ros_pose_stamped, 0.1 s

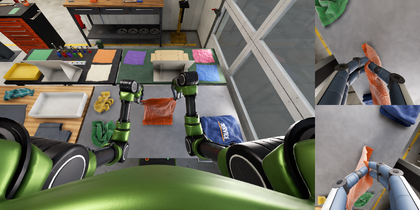R 516 -128 1162, -12 0 -99, -90 -43 11, 1, tips 0 -7 145, 12 10 147, -12 11 147. L 507 127 1114, -12 0 -99, 90 -43 -11, 0, tips 0 9 144, 12 -6 147, -12 -6 147. Base. Head 0 62. Camera 98 0 1827, 47 0 -88, 0 -100 0
right_pose: {position: {x: 0.5158, y: -0.1280, z: 1.1622}, orientation: {x: 0.843, y: -0.534, z: -0.052, w: 0.031}}
right_gripper: {position: 0.0006}
right_thumb: {thumb_x: 0.0000, thumb_y: -0.0073, thumb_z: 0.1455}
right_index: {index_x: 0.0115, index_y: 0.0102, index_z: 0.1466}
right_middle: {middle_x: -0.0115, middle_y: 0.0106, middle_z: 0.1470}
left_pose: {position: {x: 0.5068, y: 0.1275, z: 1.1138}, orientation: {x: -0.844, y: -0.534, z: 0.049, w: 0.033}}
left_gripper: {position: 0.0000}
left_thumb: {thumb_x: 0.0000, thumb_y: 0.0089, thumb_z: 0.1444}
left_index: {index_x: 0.0115, index_y: -0.0057, index_z: 0.1467}
left_middle: {middle_x: -0.0115, middle_y: -0.0058, middle_z: 0.1467}
base: {forward: 0.0000, left: 0.0000, turn_left: 0.000}
head: {pan: 0.000, tilt: 1.083}

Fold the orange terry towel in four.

right_pose: {position: {x: 0.5501, y: -0.1280, z: 1.1434}, orientation: {x: 0.838, y: -0.541, z: -0.060, w: 0.036}}
right_gripper: {position: 0.0000}
right_thumb: {thumb_x: 0.0000, thumb_y: 0.0195, thumb_z: 0.1303}
right_index: {index_x: 0.0115, index_y: -0.0096, index_z: 0.1371}
right_middle: {middle_x: -0.0115, middle_y: -0.0109, middle_z: 0.1369}
left_pose: {position: {x: 0.5370, y: 0.1274, z: 1.0970}, orientation: {x: -0.841, y: -0.537, z: 0.057, w: 0.038}}
left_thumb: {thumb_x: 0.0000, thumb_y: -0.0149, thumb_z: 0.1308}
left_index: {index_x: 0.0115, index_y: 0.0142, index_z: 0.1362}
left_middle: {middle_x: -0.0115, middle_y: 0.0142, middle_z: 0.1363}
base: {forward: 0.0000, left: 0.0001, turn_left: 0.000}
head: {pan: 0.002, tilt: 1.083}
